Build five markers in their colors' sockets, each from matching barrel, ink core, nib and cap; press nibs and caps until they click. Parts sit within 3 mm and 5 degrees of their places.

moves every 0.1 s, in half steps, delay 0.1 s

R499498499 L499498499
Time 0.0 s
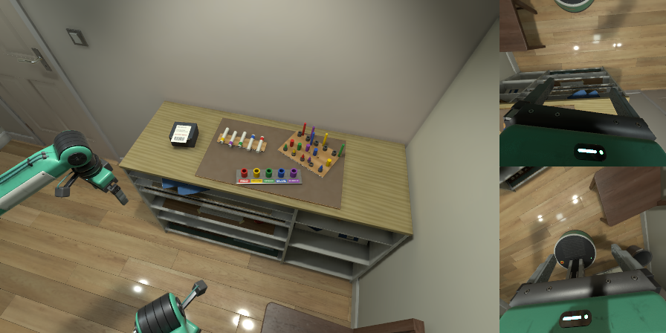C553 R458700267500600500587500450110e501660185 L392679356499600499413500549110e321648301

R499496499 L499496499
R499488499e500490503 L497488497e506492503
R499476499e500476503 L497476497e503478503
R497464497e501464504 L497464497e503466503
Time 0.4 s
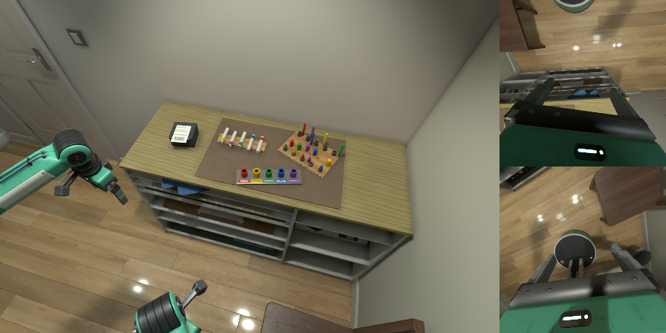C553 R458699267500600500587500450110e500660185 L392678356499600499413500549110e321647301

R497454497e501460504 L497454497e506462503
R499446499e498458504 L499446499e510460502
R499446499e498456504 L499446499e511460503
R499450499e498456504 L499452499e508460503
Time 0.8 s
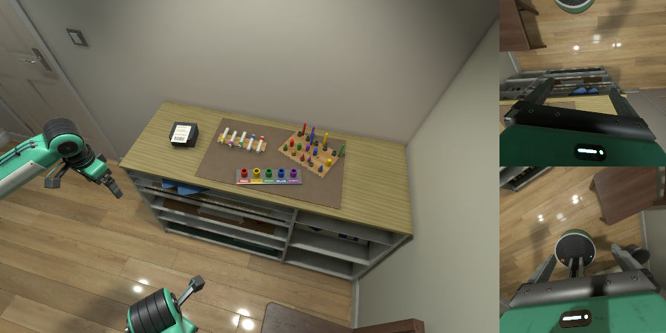C553 R458689267500600500587500450110e500651185 L392668356499600499413500549110e321639301

R499454499e501458504 L499456499e506460503
R499456499e501458504 L497456497e506460503
R499456499e500458503 L497454497e506460503
R497458497e500458503 L497456500e504460504
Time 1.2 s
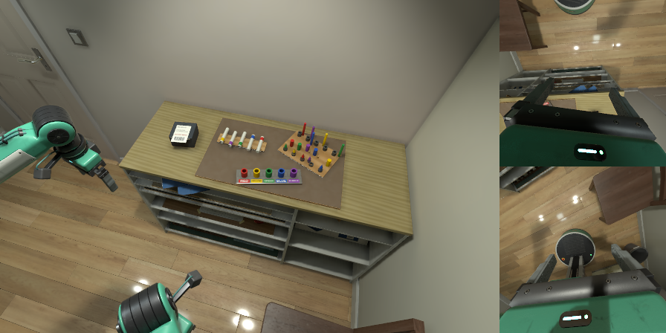C553 R458679267500600500587500450110e500642185 L392658356499600499413500549110e322630301

R496458498e501458504 L499458499e504460504
R499456499e501456504 L499456499e506458503
R499452499e498456504 L497452497e507458502
R499452499e498458504 L497452497e507460502
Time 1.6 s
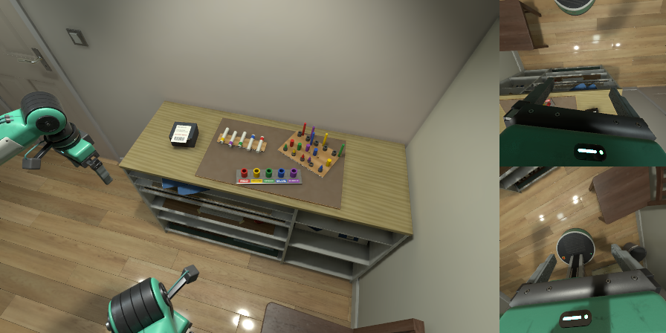C553 R458669267500600500587500450110e500630185 L392648356499600499413500549110e321618301

R497454497e500460506 L497456497e506462503
R499458499e501460504 L499458499e504462504
R499460499e501458504 L499460499e504462504
R499456499e500458506 L499456499e506460503
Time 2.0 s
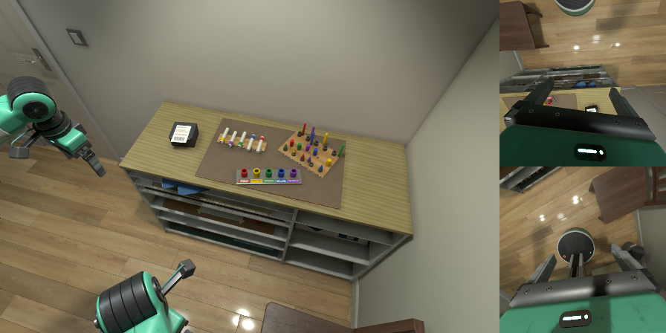C553 R458661267500600500587500450110e500623185 L392640356499600499413500549110e321611301

R497452497e498456504 L497452497e506458503
R497458497e501458504 L497458497e504460504
R497468497e503460503 L497468497e500460506
R499480499e501474504 L496480498e501474504
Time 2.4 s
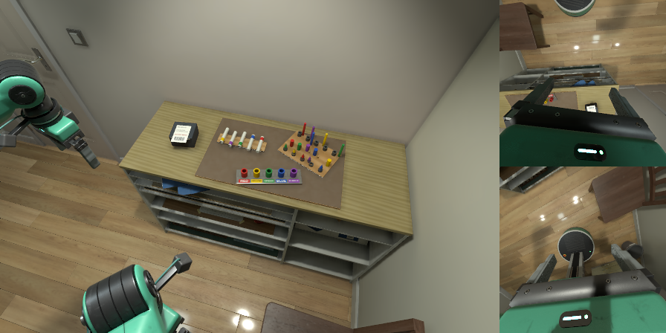C553 R458652267500600500587500450110e500614185 L392631356499600499413500549110e321602301

hold
L499498499
hold
hold
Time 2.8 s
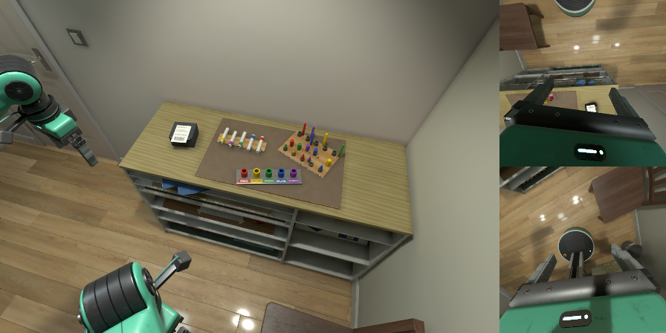C553 R458651267500600500587500450110e501611185 L392630356499600499413500549110e321598301

hold
hold
B503500500
B507500500
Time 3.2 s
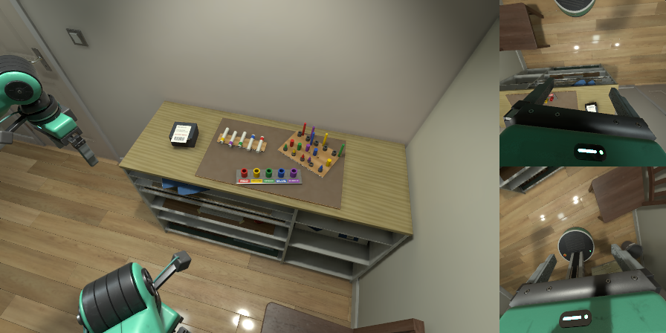C553 R458651267500600500587500450110e501611185 L392630356499600499413500549110e321598301

B513500501
R500500503 B518500501
B522499501
B527499502
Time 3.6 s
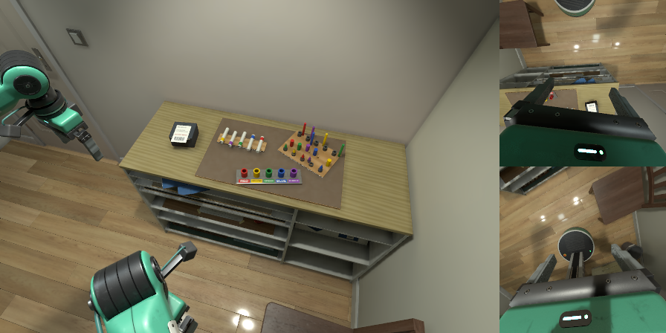C553 R462651274500600500587500451110e504611192 L396630363499600499413500548110e325599307

B531499502
B536500502
B540500502
B544500503
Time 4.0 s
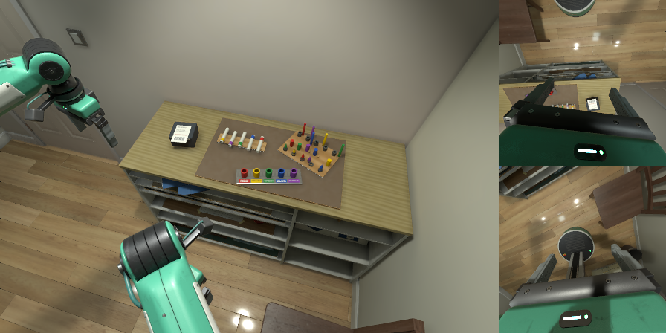C553 R468651285500600501587500451110e509611201 L401630373499600499412500548110e329598316

B547499503
B550499503
B554499503
B555499503
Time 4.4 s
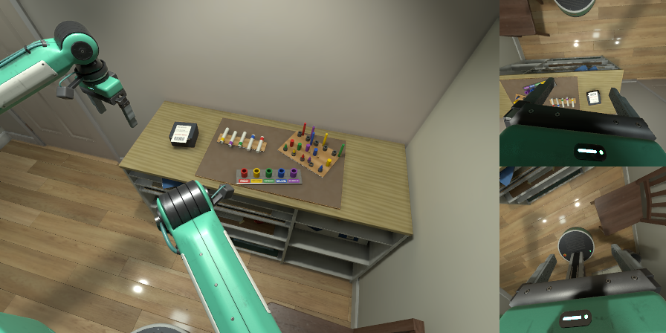C553 R477651304500600500588500452110e519611220 L410630391499600499412500547110e338598333

B558499503
B560499503
B562499503
B562499504
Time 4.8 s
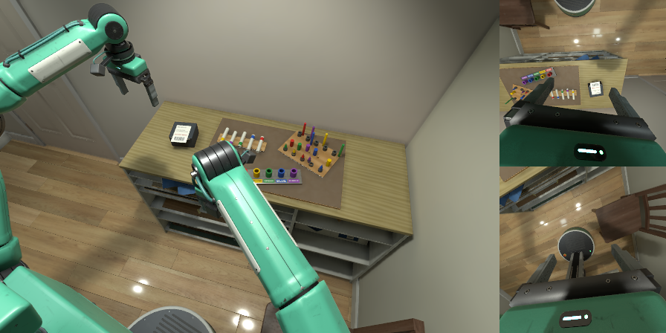C553 R488651326500600500588500453110e531611242 L420630413499600499411500546110e349598353

B563499504
B562499503
B563499503
B561499504
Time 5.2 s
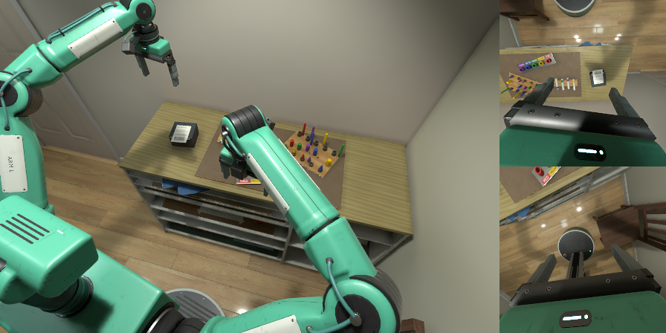C553 R502651353500600500589500454110e547611272 L433630439499600499411500545110e363598382

B560499504
B560499503
B557500503
B555500503
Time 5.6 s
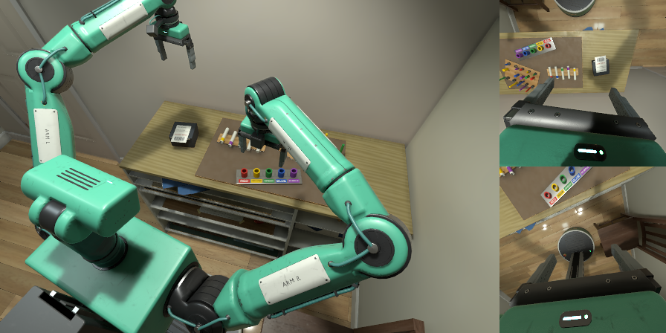C553 R511651373500600500589500454110e556611290 L442630459499600499411500545110e371598398

B552499503
B550499503
B546499503
B542499502
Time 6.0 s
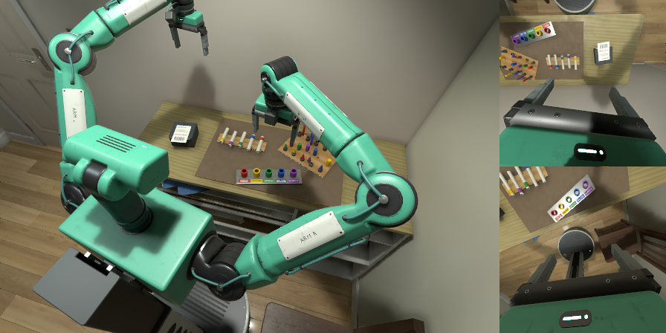C553 R521651394500600500589500455110e566611311 L450630479499600499410500544110e380598417

B538499502
B534500502
B529500502
B525500501
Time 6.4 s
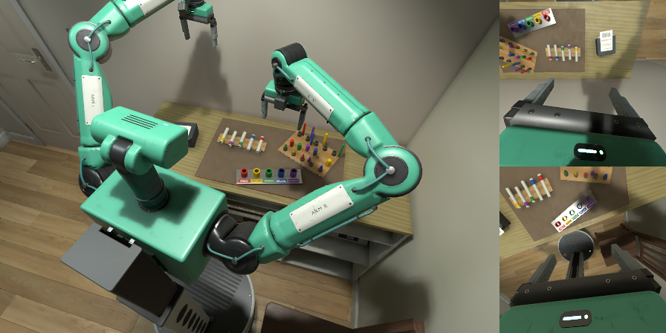C553 R527651408500600500590500456110e574611326 L456630493499600499410500543110e387598432

B521500501
B516500501
B511500501
hold
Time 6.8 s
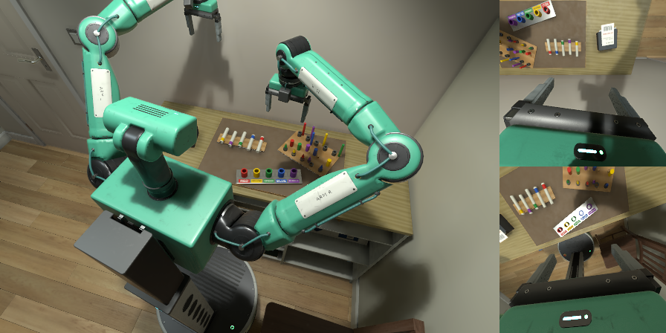C553 R531651416500600500590500456110e578611335 L459630500499600499410500543110e391598440

hold
hold
hold
hold
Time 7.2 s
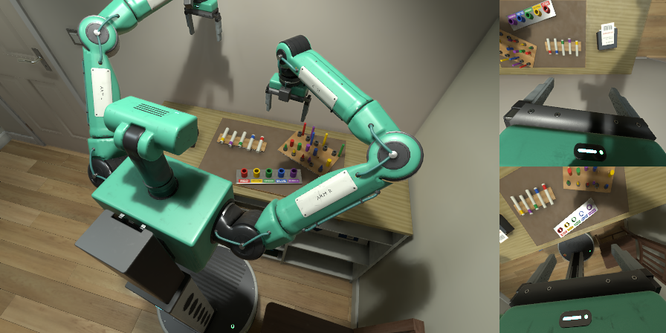C553 R531650415500600501590500456110e578611336 L459629500499600499410500543110e391598441

hold
hold
hold
hold
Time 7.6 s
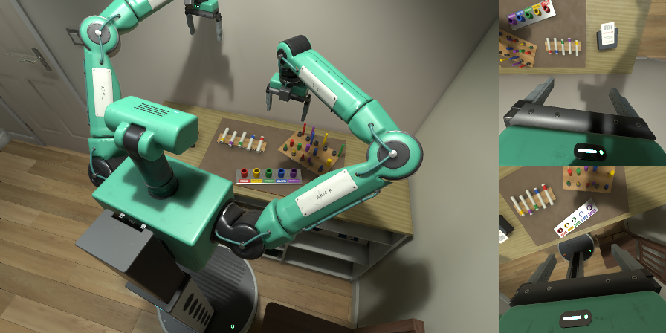C553 R531651416500600500590500456110e578611337 L459630501499600499410500543110e391598441

hold
hold
hold
R507502505
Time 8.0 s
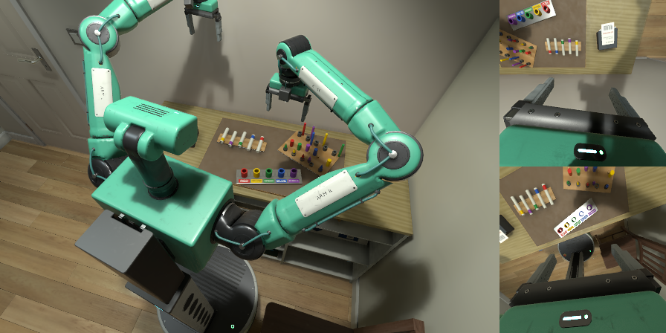C553 R531651416500600500590500456110e578611336 L459630500499600499410500543110e391598441

R522506518501496501500
R545514534504492504500
R572526548507490505500e532550520
R599542558507488505500e540566523
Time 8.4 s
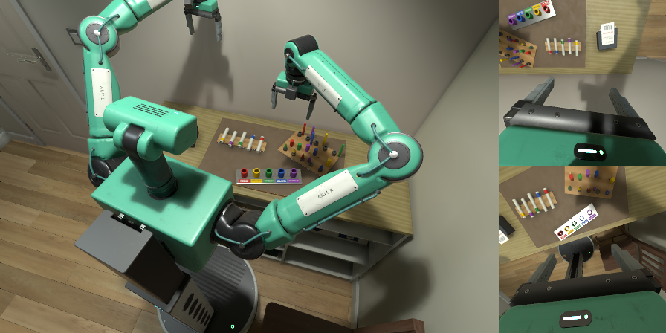C553 R537653421498600502591503460110e580613338 L459630500499600499410500543110e391598441

R622558559506488503500e542574522
R636572554504490502500e540578517
R647584542504490499500e539584513
R652596526502490496500e536584507
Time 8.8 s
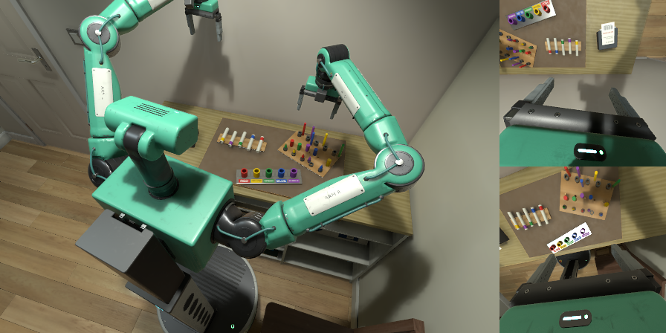C553 R564666433495600505594506467110e589628342 L459630501499600499410500543110e391598441

R644598509497492494500e530576503
R629594496495494494500e524568502
R605580487495496494500e517556501
R574558486495498494500e510538499
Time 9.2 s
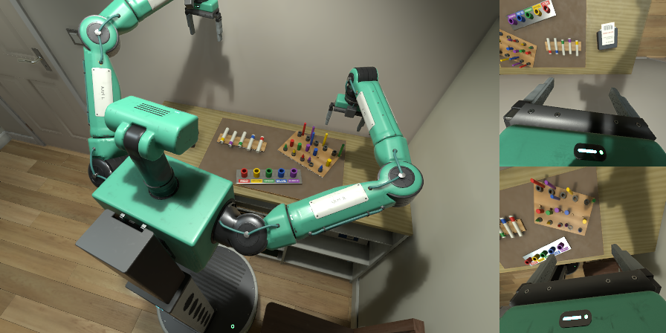C553 R594687435497600502596503473110e595644341 L460630500499600499410500543110e391598441

R542532489e506522503
R513510493
hold
R496496498
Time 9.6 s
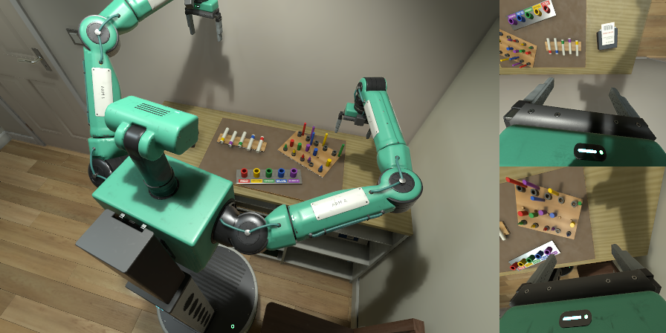C553 R602693433499600500596501473110e597650340 L459630500499600499410500543110e391598441

hold
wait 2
R496496498
R493494498
hold
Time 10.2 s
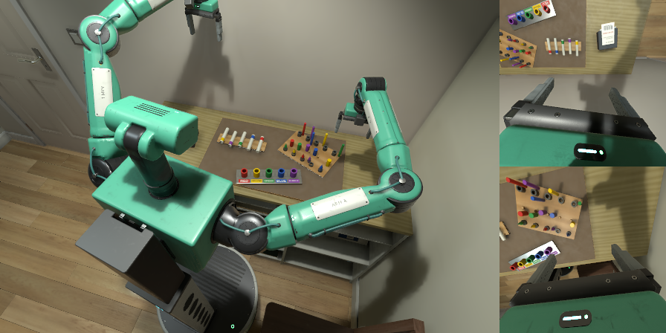C553 R602693433500600500596500473110e597650340 L459630500499600499410500543110e391598441

hold
hold
L502526493503498497460e485516516
L506558489506498497460e465530530
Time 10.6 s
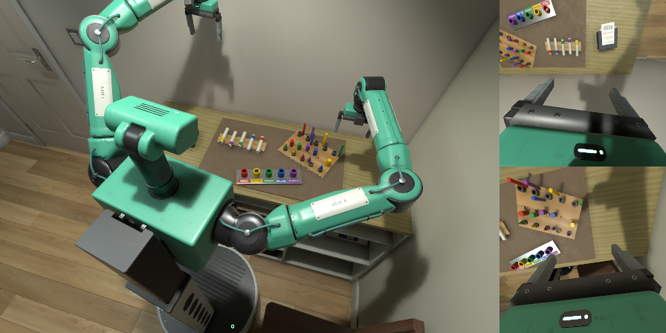C553 R601693433500600500596501473110e597650340 L460631500500600500409500542102e389599441

L508586485509496498460e455538536
L511600485510496496460e454542539
L515608481512496495468e462538532
L516608479512496495500e472530523
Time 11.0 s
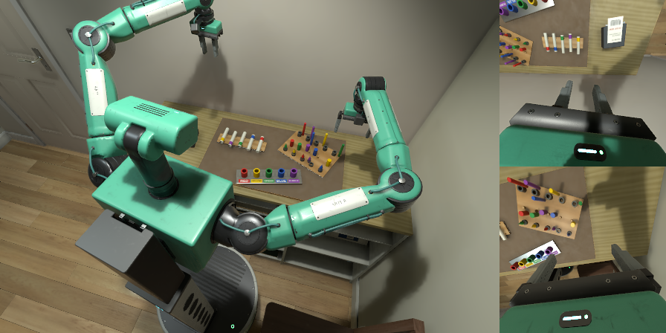C553 R601693433500600500596500473110e597650340 L462649497501600506409499540031e382605447

L515608478512496495500e484522518
L515608481512494495500
L515610481512494495500e493540531
L515610481512496495500
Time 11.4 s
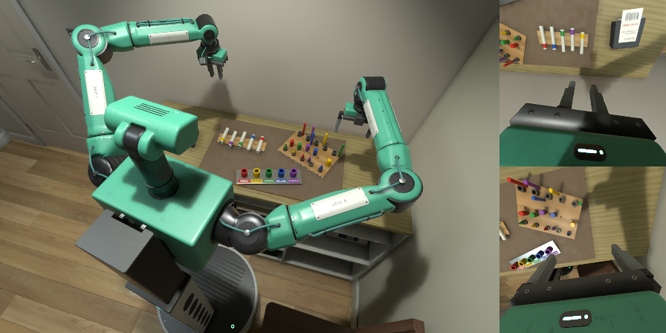C553 R601693433500600500596500473110e597650340 L466672493504599515407498537030e377609451

L513608482512496495500
L515606481512496495500
L515606481512496495500e518544532
L516606479512496495500e523548534
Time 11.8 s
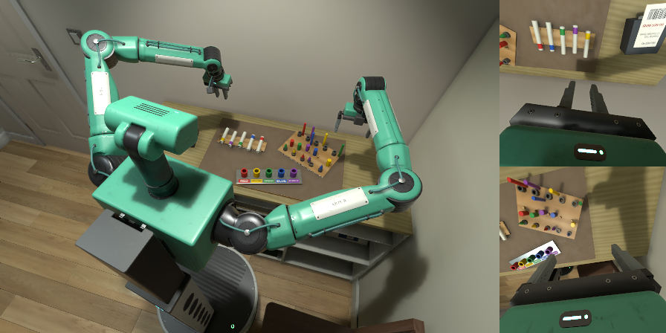C553 R601693433500600500596500473110e597650340 L470695490506597524406498534030e377617456

L515608481512494495500e525556536
L515610481512494495500e531560537
L513606482512496495500e535560533
L515606481512496495500e532572535
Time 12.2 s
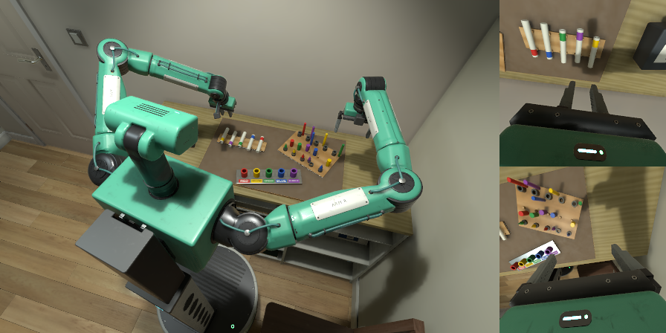C553 R601693433500600500596500473110e597650340 L473719486509594532405498530030e382627463

L515606481512496495500
L513604482510496496500
L511582485507496496500
L506556489507498496500e523550514
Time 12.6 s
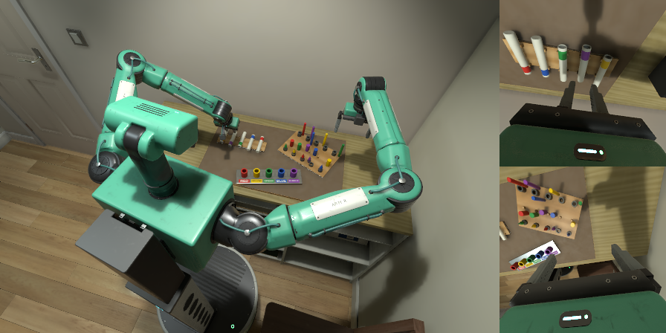C553 R601693433500600500596500473110e597650340 L477741482510591540404499527030e390641469

L502528493e508532509
Le504516504
hold
hold
